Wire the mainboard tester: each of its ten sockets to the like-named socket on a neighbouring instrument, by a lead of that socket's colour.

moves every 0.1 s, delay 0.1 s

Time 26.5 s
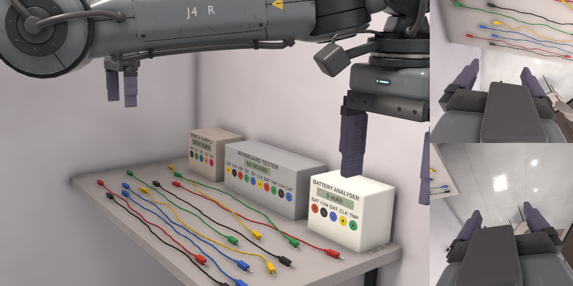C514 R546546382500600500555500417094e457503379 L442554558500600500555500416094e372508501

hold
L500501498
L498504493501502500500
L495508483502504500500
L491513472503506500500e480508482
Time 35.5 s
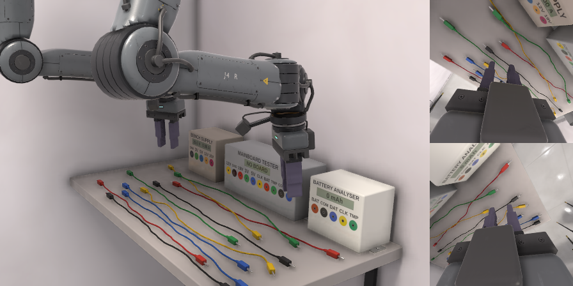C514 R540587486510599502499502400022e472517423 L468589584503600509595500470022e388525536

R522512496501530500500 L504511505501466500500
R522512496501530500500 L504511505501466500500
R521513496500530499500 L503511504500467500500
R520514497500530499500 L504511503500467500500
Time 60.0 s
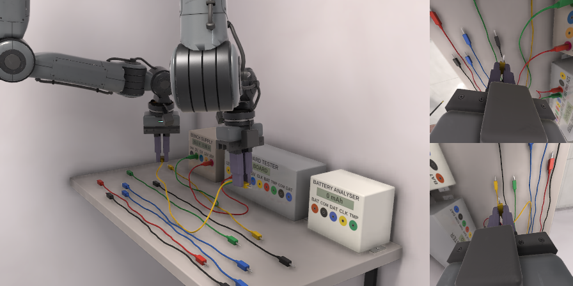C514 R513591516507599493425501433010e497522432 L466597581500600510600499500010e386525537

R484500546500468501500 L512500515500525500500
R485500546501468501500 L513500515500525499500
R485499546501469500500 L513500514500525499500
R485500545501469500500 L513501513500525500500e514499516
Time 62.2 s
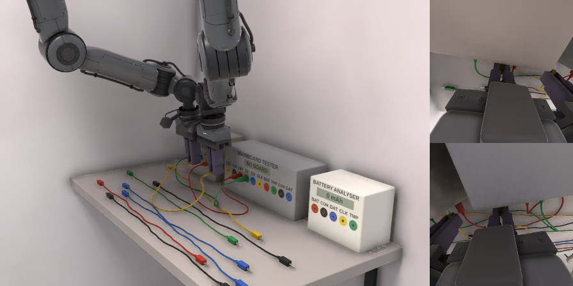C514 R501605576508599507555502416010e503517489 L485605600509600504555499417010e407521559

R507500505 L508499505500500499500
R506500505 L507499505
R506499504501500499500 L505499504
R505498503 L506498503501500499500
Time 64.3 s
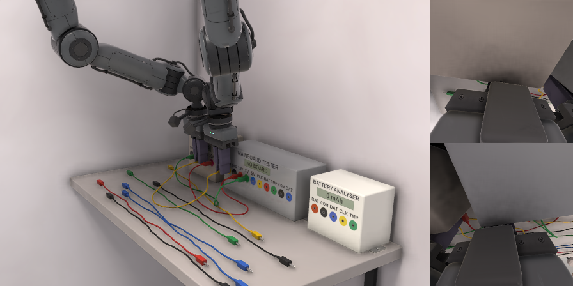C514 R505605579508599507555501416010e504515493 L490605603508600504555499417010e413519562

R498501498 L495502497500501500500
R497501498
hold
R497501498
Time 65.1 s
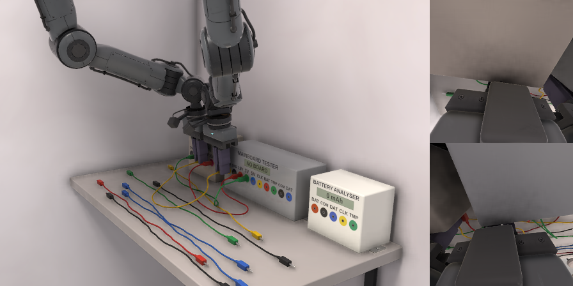C514 R505605579508599507555502417020e504516492 L490605603509599504555498416014e413519562

L500500500
hold
R499499499 L499500500
R496494496 L496495498
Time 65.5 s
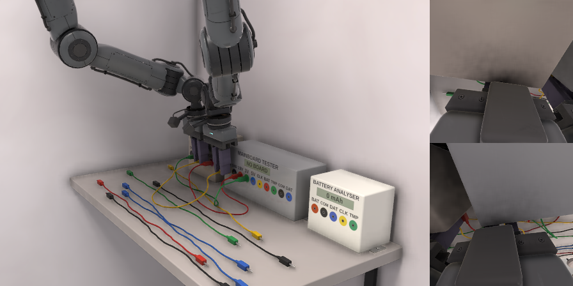C514 R505605579509599507555501417018e504516492 L490605603509600504555498416018e413519562

R493487491500502500504 L492490495500499500504
R493481477500508500500 L488488493500493500500
R496478462500515500500 L485487492500486500500
R506486449499522501500 L485489490500478500500
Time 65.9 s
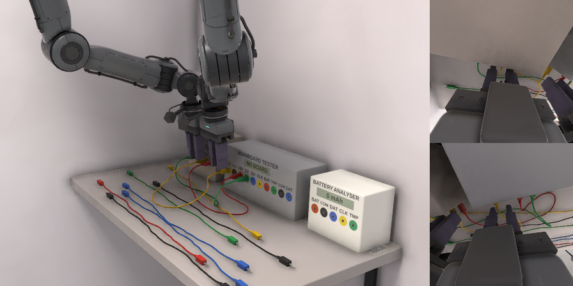C514 R503597569509599507545502410022e503521478 L485600601509599505564498423022e407522556

R516495442499526501500 L485491491500473501500
R522499438500528500500 L484493493500472501500
R522500438500528500500 L484495493500472500500
R521501438499528500500 L483497493501471501500
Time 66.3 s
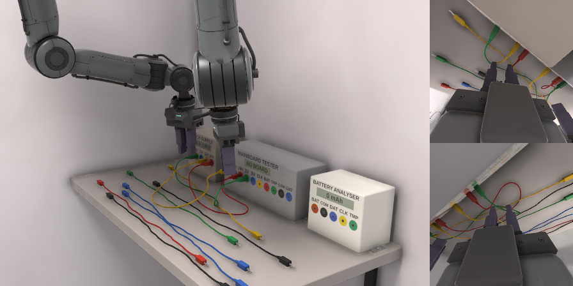C514 R511596543510599502505502400022e501525452 L478597597506600508590498456022e401524547

R522501439499527500500 L483498494501471501500
R523501440499527500500 L483499495500471500500
R522501439499527500500 L482501494500471500500
R521501440499527500500 L482502493500472501500
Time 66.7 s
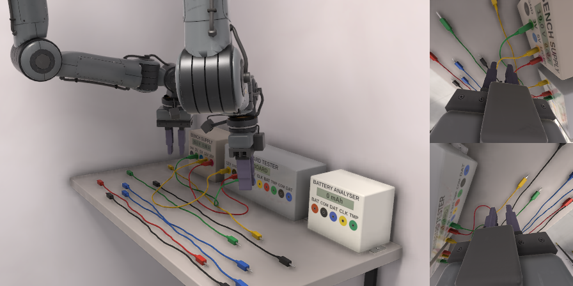C514 R520596515509600497463501407022e494522431 L470596595501600509600499501022e395525541

R521501440499527500500 L483504494500472501500
R521501441500527500500e467487472 L484505495500472501500
R521502442500527499500e463488481 L485507495500475501500
R518507448499523499500e465492495 L487509495501480500500
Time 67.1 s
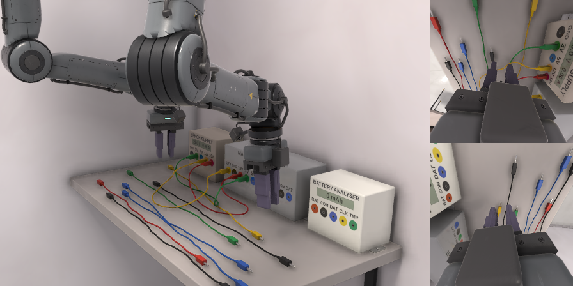C514 R531597485507600493425500434022e478517419 L463599591496600508589500545022e392525538

R513514460499518500500e472495504 L488510496501486500500
R509516474500510500500e485498506 L490511497500493500500
R506515485500504500500e494500504 L494511497500498500500
R503510492e499501502 L496507498
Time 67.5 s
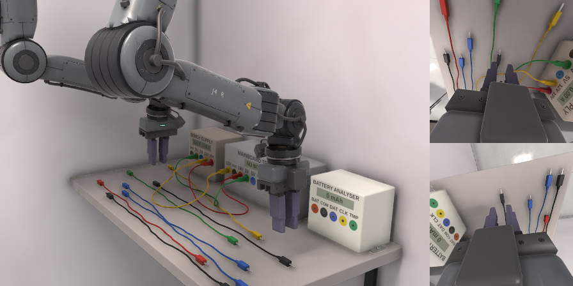C514 R534603475505600492417500444022e469516422 L459603590495600508584500554022e390525536

R501506497e501501501 L498503500
Re501500500 L499502500
L500501500
hold
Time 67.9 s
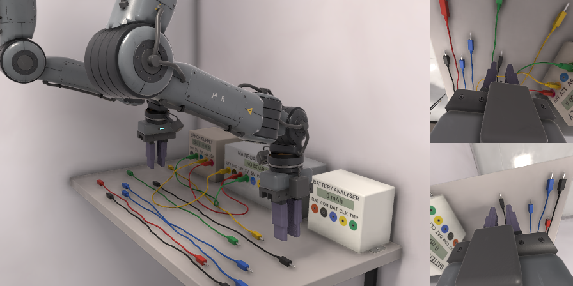C514 R534604474505600492417500444022e470516422 L458605590495600508584500554022e390525536

hold
R499507502 L501506498
R498516503 L502514496e502500503
R498522503 L502521495500499500500e503501504
R497524503 L501523496
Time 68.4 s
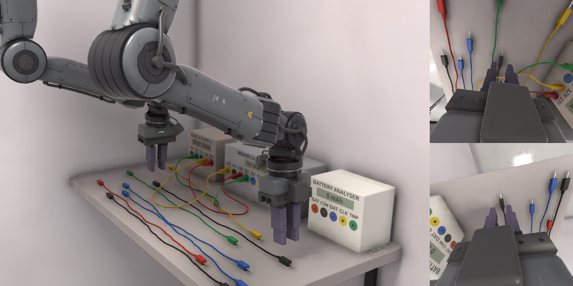C514 R534611475505600492417500444022e472517423 L459610589494599508584500554022e391525537

R498520501 L501518497
R500513499 L501512499
R500508500 L500509500
R500506500500500500478 L499506500500500500478
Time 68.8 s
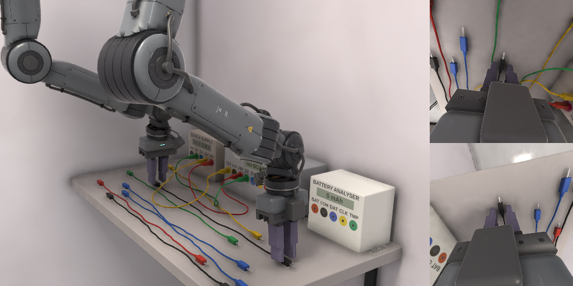C514 R533617475505600492417500444022e473518425 L459616588494599508584500554022e393526537

hold
L500501501
hold
hold
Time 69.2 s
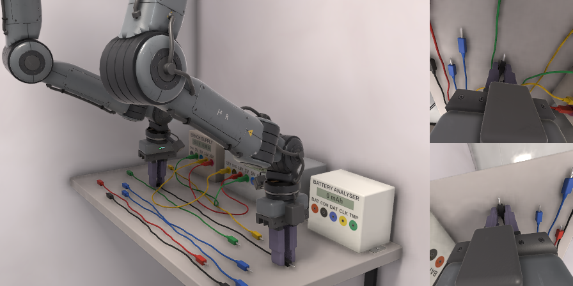C514 R533618475505600492417500444010e474519425 L459618588494599508584500554010e393526538

hold
R500499501 L500499500
R498493503 L501493499
R496484506 L501486498
R492471511 L501475498
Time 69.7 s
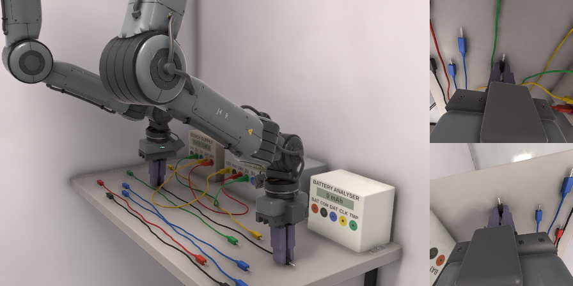C514 R533616476505600492417500444010e473518424 L459615588495600508584500554010e392526537

R489459518 L502467499500502500500
R485455529 L504468503500511500500
R482458539500498500500 L505474507500521500500
R480469547500489500500 L505481512500526500500
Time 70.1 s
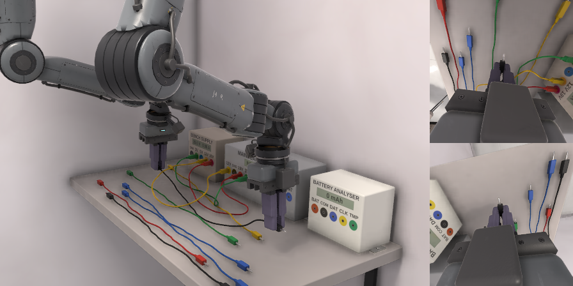C514 R526596489506600492418500443010e479517419 L461601589496599509592500539010e388525537

R479480552500480500500 L505487515500528500500
R479490554500474501500 L505491517500528500500
R480497554500470501500 L505494518500528500500
R480500554500468501500 L505497519500528500500
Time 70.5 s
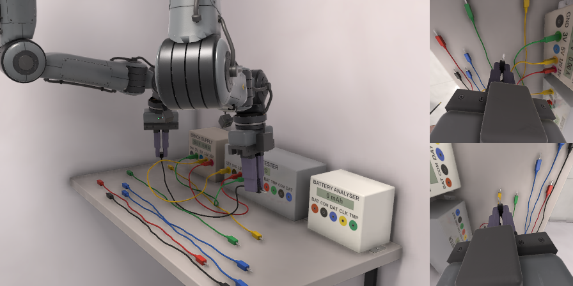C514 R518590509508599494440500420010e496521428 L463597595500599510600500502010e390525540

R481500554500468500500 L505499519499528500500
R480500554501468500500 L505500519500528500500
R480500554501468501500 L506502518500528500500
R480500553500468501500 L506503517500527500500e509496522
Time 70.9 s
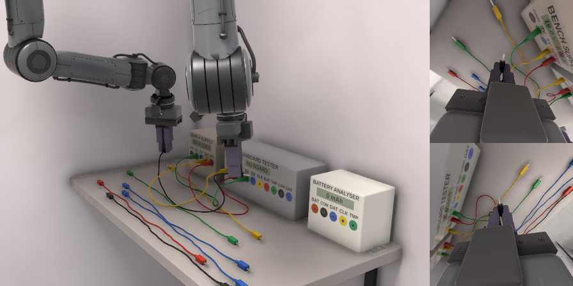C514 R510591533510599498485500401010e501525447 L465596603504599509591500459010e394525545

R482501554500468500500 L507504518500527500500
R485506554500469500500 L507505517500527500500
R489513551500470501500 L508506514500525500500
R496520542501475501500e507492544 L510509514500518500500
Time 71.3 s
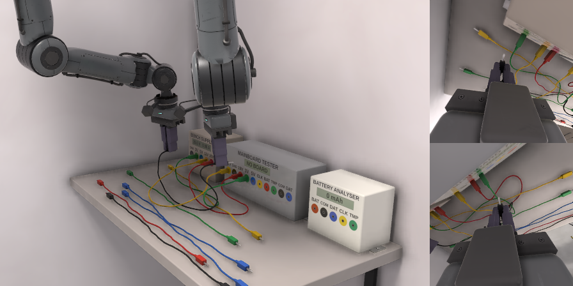C514 R502593557510599502534499406010e501524469 L468599611507599507566500425010e398522556

R503525531501482500500e510490536 L511511514500510500500
R508523518501490500500e507492525 L511511510500505500500
R506518509 L507509507
R505512504 L504506504
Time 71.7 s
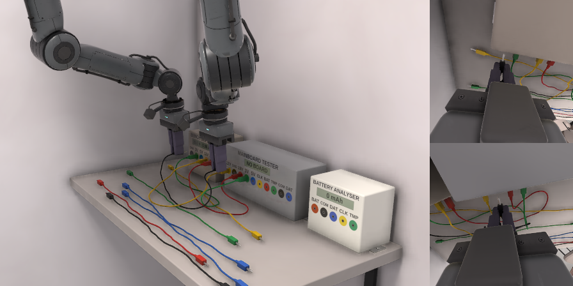C514 R504603570509599505555500417010e505520482 L473603616508600506555500416010e403519564

R503506502500500500500 L502503502
hold
hold
R500500500
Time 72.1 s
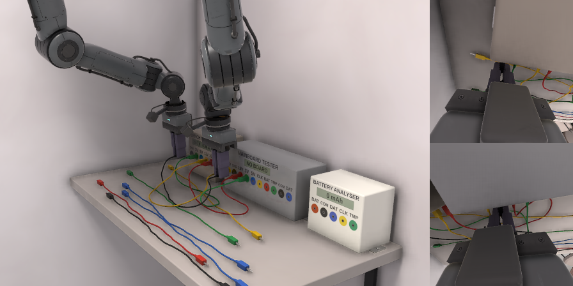C514 R505605570508599505555500417010e505520483 L474604617508600506555500416010e404519565

hold
hold
R503500502 L504500502
R507499505 L508499505
R512498508 L513497508500500499500
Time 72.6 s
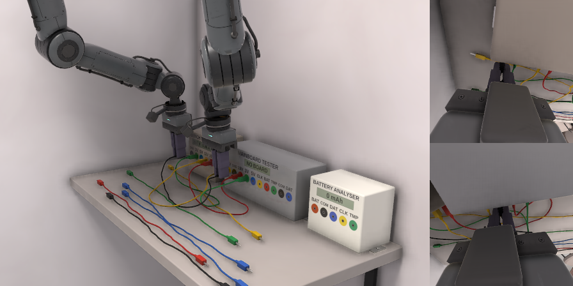C514 R506605571509599505555500417010e505519484 L475604618508600506555500416010e405518566

R515497509501501499500 L516495509501500498500
R519495512502502498500 L521492512502500496500
R523492515503502498500 L526488515503500495500
R525490516503502497500 L528486517503500494500
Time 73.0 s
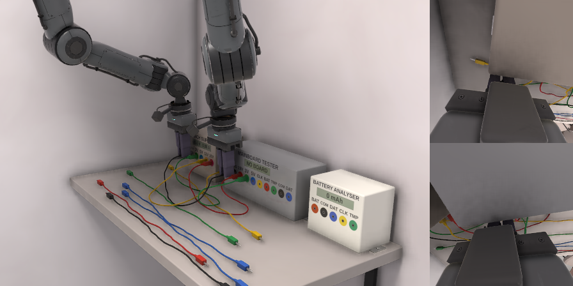C514 R509605573507600505555500416010e506518487 L478605620507600505555500417010e411516569

R529489518503502496500 L533483520504500492500
R530488519504503495500 L533482520
R532487521 L535481521
L536480521505499491500
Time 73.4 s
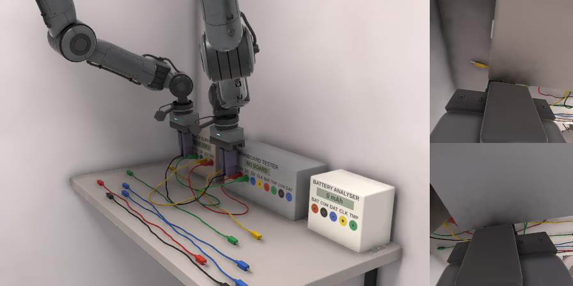C514 R509605574507600505555500416010e507517489 L479605620507600505555500416010e413515570

R531487520 L535481520505499491500
R526490517504503496500 L529484517504500493500
R520492513503502496500 L521488513503500494500
R513495508502501497500 L514492508502500496500
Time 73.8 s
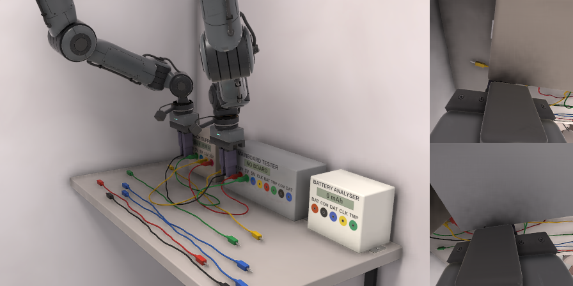C514 R509605574507600505555500416010e507517489 L479605620507600505555500416010e412516570

R506498504 L506496504502500497500
R502500501501500498500 L501499500501500498500
R498501498500499499500 L497501498500500500500
R498501498 L497502497
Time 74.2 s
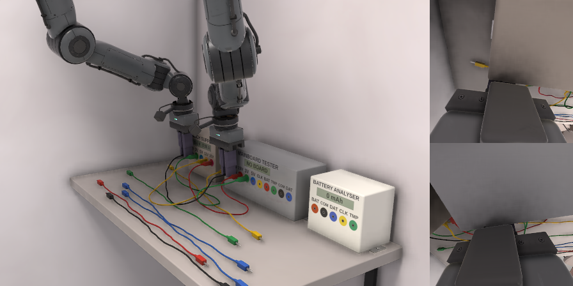C514 R509605574508600505555500416010e506518487 L479605620508600505555500416010e410517568

hold
hold
R499501499500500501510 L499501499500500501510
R500500500500500500508 L500501500500500500508
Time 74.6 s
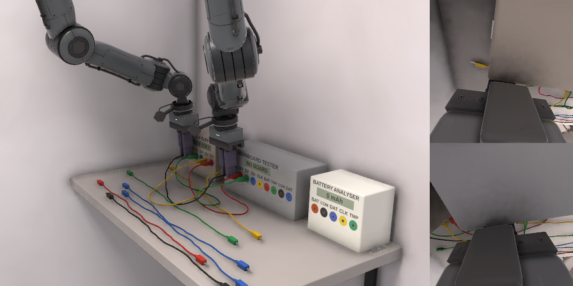C514 R509605574509599505555500417010e506518487 L479605620508599506555500417010e409517568

R500500500 L500500500
L500500500
hold
R500499500 L500499500
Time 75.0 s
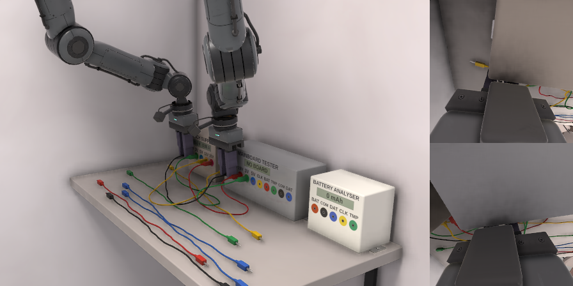C514 R509605574509599505555500417018e506518487 L479605620508599506555500417018e409517568

R496493496 L495494497
R491486489500503500504 L490489493500499500504
R489481472500511500500 L484486488500491500500
R490479456500519500500 L480484484500481500500
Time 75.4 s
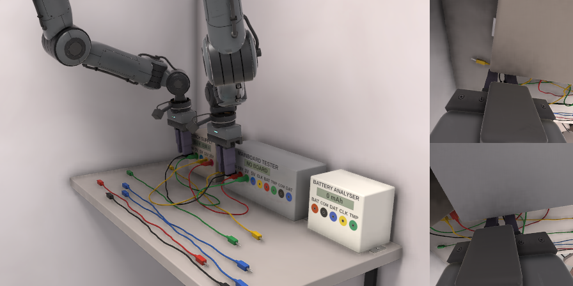C514 R507601570509599505552500414018e504521478 L476601618508599506557500418018e404520563

R496487442500525500500 L477488479500474500500
R504496435500529500500 L475492478500470500500
R507500431499531500500 L475496477499468500500
R508501431499531500500 L475499477499468500500
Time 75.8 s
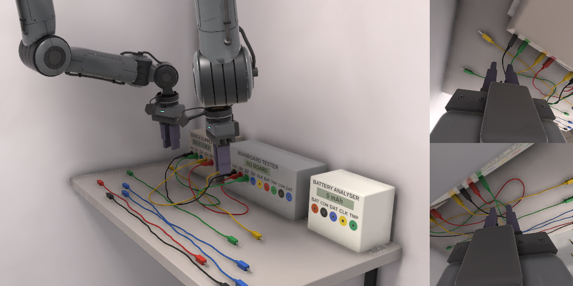C514 R506596540510600501508500400022e501525451 L464596608505600509589500454022e395524547

R508501432500531500500 L475500477500468501500
R508501432500530500500 L475501477500468501500
R508501431500530500500 L475501477500468500500
R507501432500530500500 L475501477500469500500
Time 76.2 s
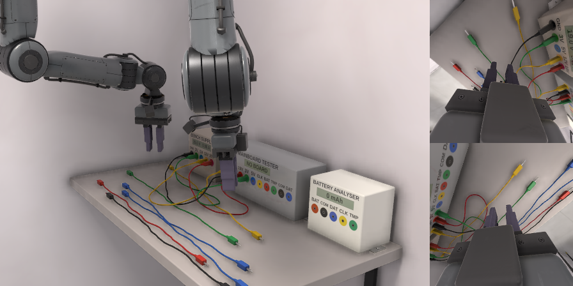C514 R509596513509600497468500405022e496520424 L454596599501600509600500496022e386525535

R507501432499531500500e477477450 L475503477501469500500
R507502435499530499500e468475458 L475505478501469500500
R507506442500526499500e457478472 L479509481500474500500
R504512450500522500500e454482486 L483512486500480501500
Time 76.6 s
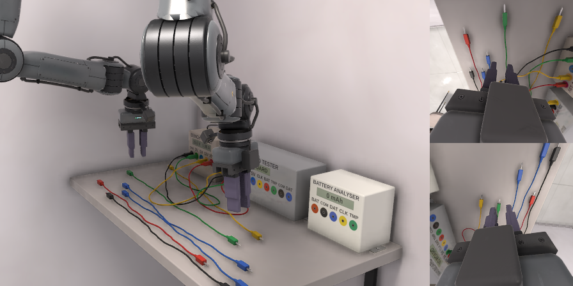C514 R512597484507600493429500430022e480509406 L443598589496600509591499542022e377523526

R504515465499514500500e468490496 L488513490500488501500
R502516480499506500500 L492513493500496500500
R501512491 L495509496
R500507496500500499500 L498505498
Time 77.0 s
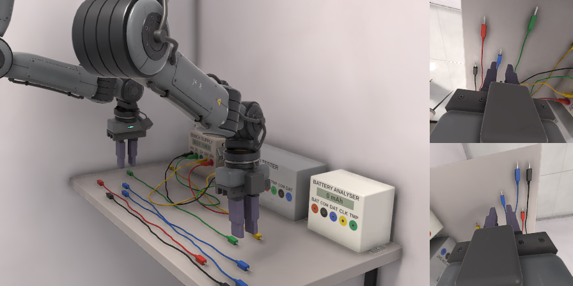C514 R513604470505600492417499444022e469507406 L437604585494600508583500555022e375522524

R501503499
R501501500500500500500 L500501500
R500500501
hold
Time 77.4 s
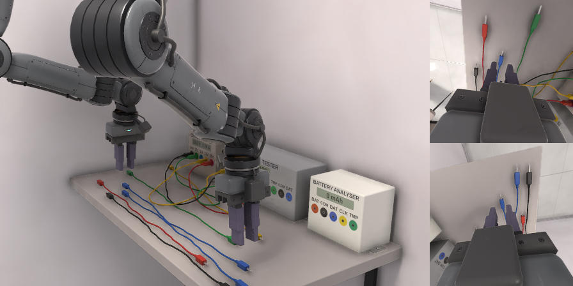C514 R514604469505600492417500444022e469507406 L437605585494599508583500555022e375522524

R500501500 L500501500
R499507501 L501507499
R498514503 L502514498
R497521504 L502521497e503501506
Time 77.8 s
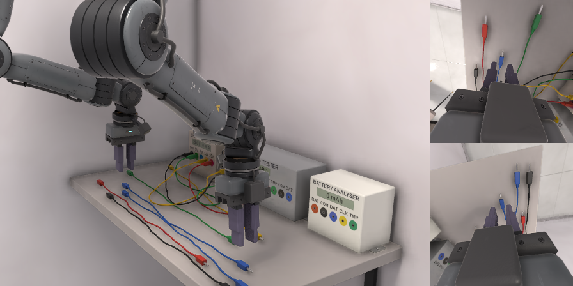C514 R513608470505600492417500444022e470508407 L438608584494599508583500555022e375523525

R497525504 L501524497e504501507
R498520502 L500520499
R500513500 L500513500
R500508499 L500508500
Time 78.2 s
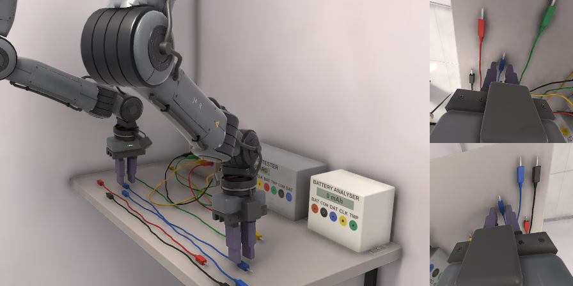C514 R512616471505599492417500444022e471511411 L438616583494599508583500555022e377523527

R500506500500500500478 L500506500500501500478
hold
hold
hold
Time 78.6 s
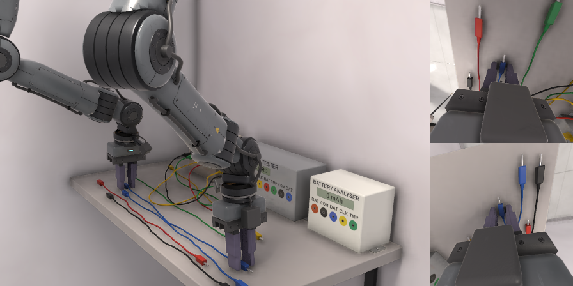C514 R512618471505600492417500444015e472511412 L438618583494599508584500554022e378523527

hold
hold
R500499500 L500499500
R498492503 L501493498
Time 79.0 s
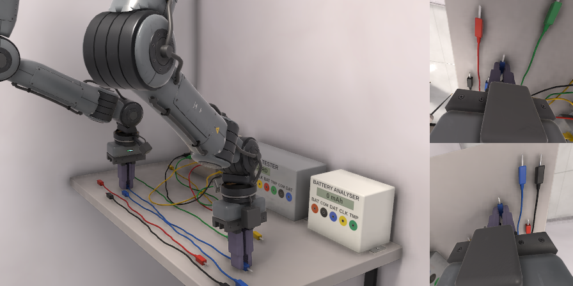C514 R512618471505600492417500444010e472511412 L438618583494599508584500554010e378523527

R495482507 L503484496
R492468513e508494488 L507470494
R490457521500499500500e520495485 L511459493500502500500
R490454534500495500500 L518462499500511500500
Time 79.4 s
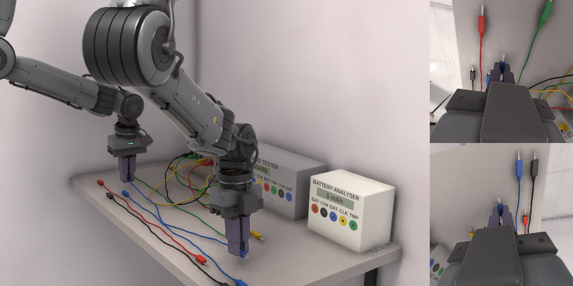C514 R510607475506600492417500444010e476509407 L440608581495599509584500554010e374522526

R490458545500490500500 L524472508500521500500
R495471549500481500500 L527483514500528500500
R499484549499471501500 L525492515499531500500
R500493551500467501500 L523497515499531500500
